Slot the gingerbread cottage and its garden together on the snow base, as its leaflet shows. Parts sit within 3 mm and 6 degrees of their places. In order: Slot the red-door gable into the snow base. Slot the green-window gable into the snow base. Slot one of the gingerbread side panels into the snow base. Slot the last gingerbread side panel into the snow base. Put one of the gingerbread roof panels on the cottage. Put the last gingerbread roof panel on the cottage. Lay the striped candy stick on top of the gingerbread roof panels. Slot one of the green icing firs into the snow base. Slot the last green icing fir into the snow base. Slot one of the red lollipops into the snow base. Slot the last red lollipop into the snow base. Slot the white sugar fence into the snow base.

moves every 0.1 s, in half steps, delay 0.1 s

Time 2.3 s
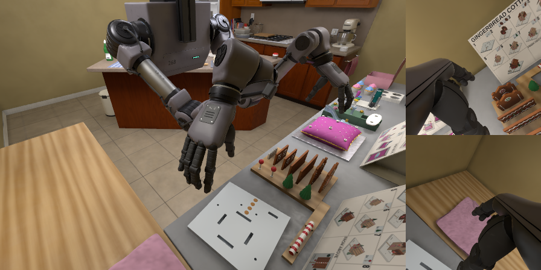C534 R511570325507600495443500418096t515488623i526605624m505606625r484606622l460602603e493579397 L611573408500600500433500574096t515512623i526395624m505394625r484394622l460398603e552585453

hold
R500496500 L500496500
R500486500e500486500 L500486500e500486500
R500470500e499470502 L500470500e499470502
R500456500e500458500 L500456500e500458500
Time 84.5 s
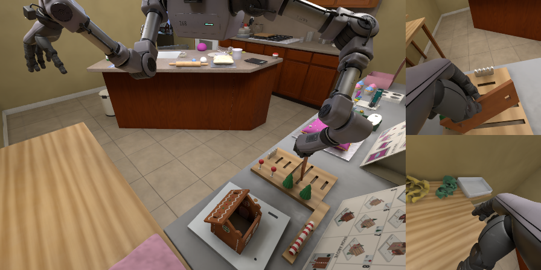C534 R380539404498600491403500526096t515488623i526605624m505606625r484606622l460602603e442548445 L603619394529593523585486449001t515460624i521445625m505445625r488458556l472461552e626519427

L492486464504470480500
L491486463502468480500
L489484462501468482500
L491484463500468484500
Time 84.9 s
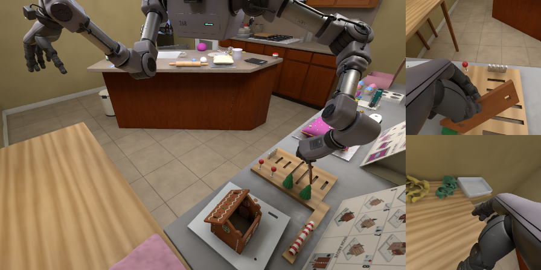C534 R380539404498600491403500526096t515488623i526605624m505606625r484606622l460602603e442548445 L601615386535588533592474470001t515460624i521445625m505445625r488457556l472460551e624524426

L489486462497468485500
L488484459495466484500
L487484461495466484500
L487484461493466484500
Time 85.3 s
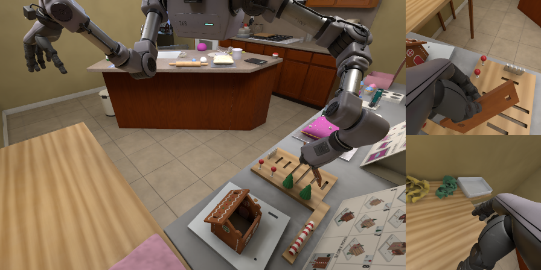C534 R380539404498600491403500526096t515488623i526605624m505606625r484606622l460602603e442548445 L598612378536584540593463494001t515460624i521445625m505445625r488457556l472460551e622526424

L484486462492466486500
L484486462491466488500
L484486462489468487500
L484484462486468488500
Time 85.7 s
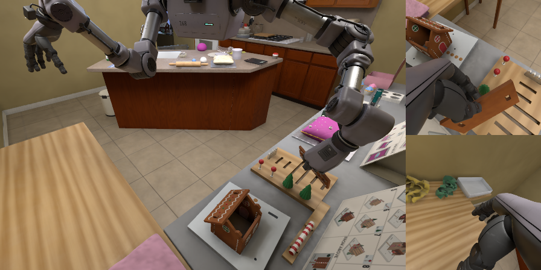C534 R380539404498600491403500526096t515488623i526605624m505606625r484606622l460602603e442548445 L595609370534583544586454521001t515460624i521445625m505445625r488457556l472460551e622525422

L481486464485468490500
L482486463485466490500
L479488463485468490500
L479488463483470489500
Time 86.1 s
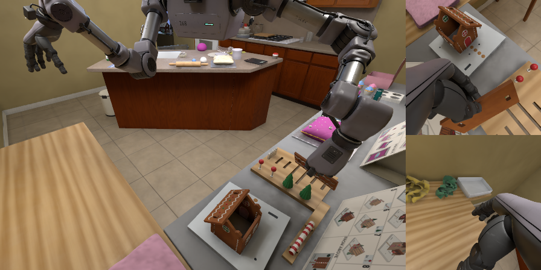C534 R380539404498600491403500526096t515488623i526605624m505606625r484606622l460602603e442548445 L591605362530585544574450546001t515460624i521445625m505445625r488457556l472460551e622523421

L477488467482470490500
L477488467481470489500
L477490467479470488500
L474490468480470491500
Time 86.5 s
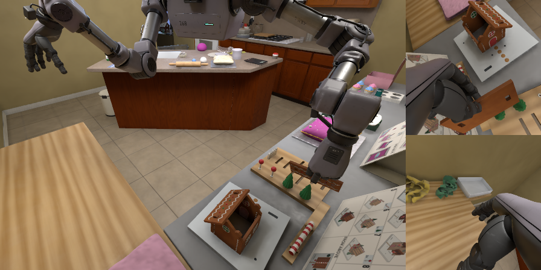C534 R380539404498600491403500526096t515488623i526605624m505606625r484606622l460602603e442548445 L586603354528588539557453568001t515460624i521445625m505445625r488457556l472460551e621525421

L473490467477470492500
L472490468475472491500
L472492471476472489500
L472494473476474489500
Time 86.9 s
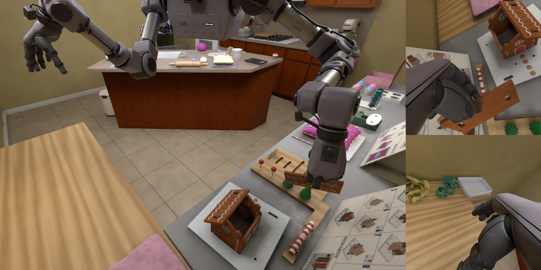C534 R380539404498600491403500526096t515488623i526605624m505606625r484606622l460602603e442548445 L580601347526592529537463585001t515460624i521445625m505445625r488457556l472460551e617535424

L469494474475474491500
L469496474475474491500
L468498475475476491500
L465498476473476492500
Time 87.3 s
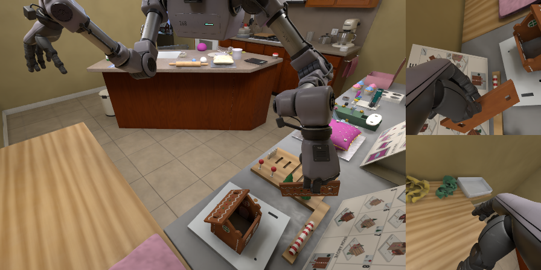C534 R380539404498600491403500526096t515488623i526605624m505606625r484606622l460602603e442548445 L573600340527595517516478596001t515460624i521445625m505445625r488457556l472460551e605552427

L464500478473476492500
L463502480473476492500
L465504481473476492500
L464506482473476492500
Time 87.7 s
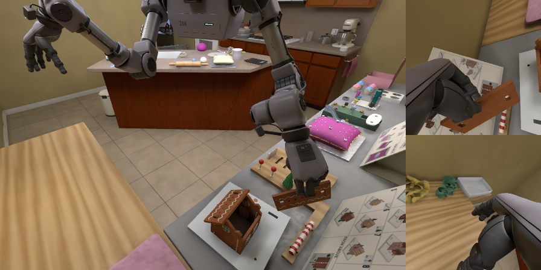C534 R380539404498600491403500526096t515488623i526605624m505606625r484606622l460602603e442548445 L566599335530595502497499600001t515460624i521445625m505445625r488457556l472460551e586567431

L461506483472478494500
L460508485471478495500
L459510487468478496500
L459512491470478497500
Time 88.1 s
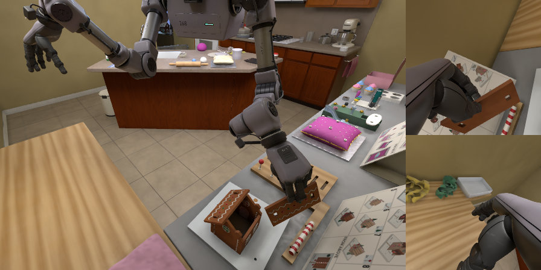C534 R380539404498600491403500526096t515488623i526605624m505606625r484606622l460602603e442548445 L558601331534593488479520596001t515460624i521445625m505445625r488457556l472460551e568574434

L458512493471478498500
L458514493470478500500
L457516495470478501500
L457518499469478503500
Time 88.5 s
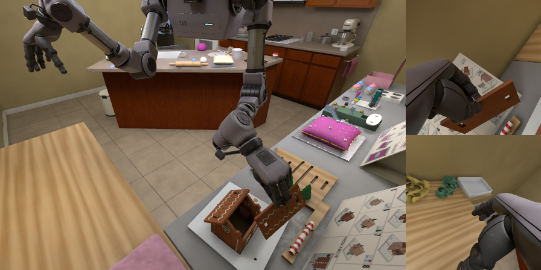C534 R380539404498600491403500526096t515488623i526605624m505606625r484606622l460602603e442548445 L548604329538589473464541584001t515460624i521445625m505445625r488457556l472460551e554577437

L457522504470480504500
L456526505469480506500
L458528509467480509500
L459530512469482510500
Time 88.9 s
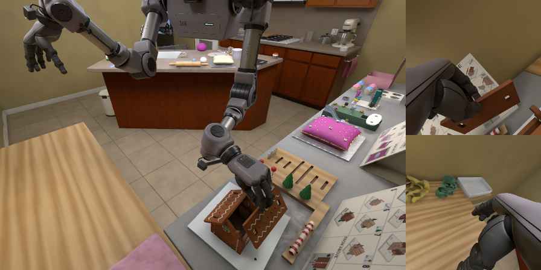C534 R380539404498600491403500526096t515488623i526605624m505606625r484606622l460602603e442548445 L539608329540582460450556566001t515460624i521445625m505445625r488457556l472460551e543577438

L467530514477486508500
L476526514485494506500
L491514509494498503500
L498506504
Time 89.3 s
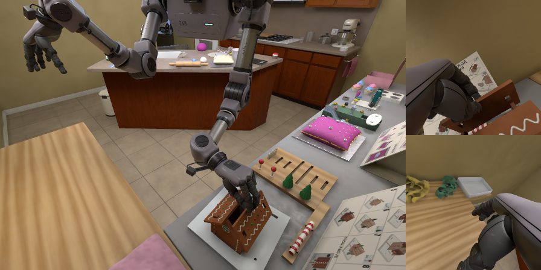C534 R380539404498600491403500526096t515488623i526605624m505606625r484606622l460602603e442548445 L532614331539578451442562552001t515460624i521445625m505445625r488457556l472460551e537576438

hold
hold
L499502502498498499500
L496504503
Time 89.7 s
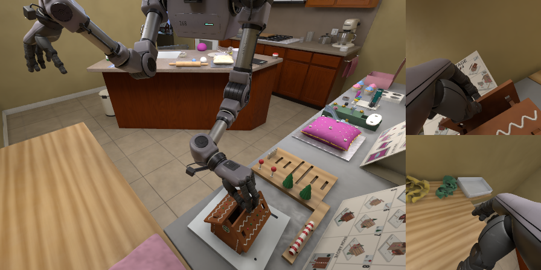C534 R380539404498600491403500526096t515488623i526605624m505606625r484606622l460602603e442548445 L532614332539578451442562552001t515460624i521445625m505445625r488457556l472460551e536576439

L494506503
L494508503501500498500
L496506503
L499502502
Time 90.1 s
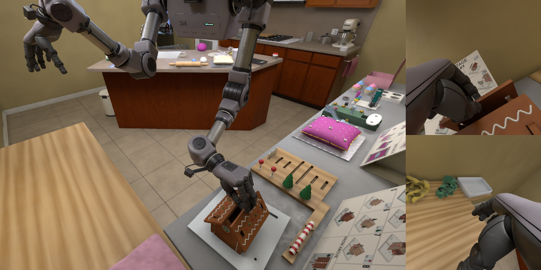C534 R380539404498600491403500526096t515488623i526605624m505606625r484606622l460602603e441548445 L531616332541577451442563551001t515460624i521445625m505445625r488457556l472460551e535576438

L500502500
L496502498
L496500498
L499500502
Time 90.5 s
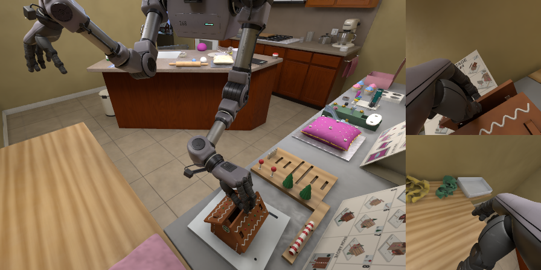C534 R380539404498600491403500526096t515488623i526605624m505606625r484606622l460602603e442548445 L531616332541577451442563551001t515460624i521445625m505445625r488457556l472460551e535576438

hold
hold
L500500500
Lt507468484
hold
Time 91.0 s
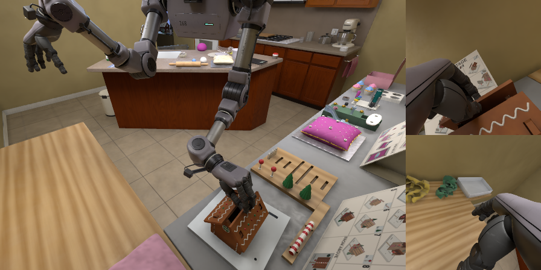C534 R380539404498600491403500526096t515488623i526605624m505606625r484606622l460602603e442548445 L531616333541577451442563551001t515460624i521445625m505445625r488457556l472460551e535576438

L499502502498500499500
L496504503500498500500
L497504501507498508500
L500500500514500517500
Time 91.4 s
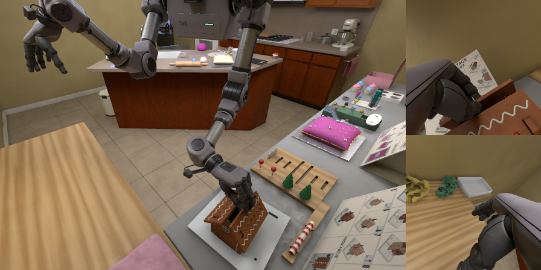C534 R380539404498600491403500526096t515488623i526605624m505606625r484606622l460602603e442548445 L531617333540578452441563551001t515461624i521445625m505445625r488457556l472460551e535576438

L500500500516500520500
L499502502516500520500
hold
L500502500t504474488i499514494m500511494
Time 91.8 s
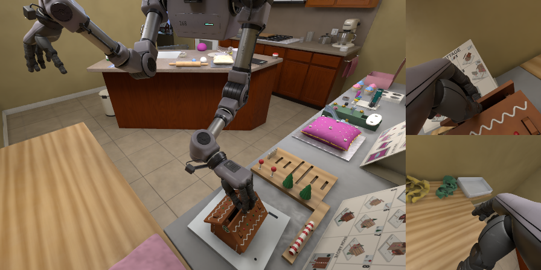C534 R380539404498600491403500526096t515488623i526605624m505606625r484606622l460602603e441548445 L530617333529587460434548557001t515462624i521446625m505445624r488457556l472460551e535576439

L500502500502500501500t501491497i500504499m500504499
L503500499t500500499i500499500m500499500
Lt501500500
Li500498500m500498500
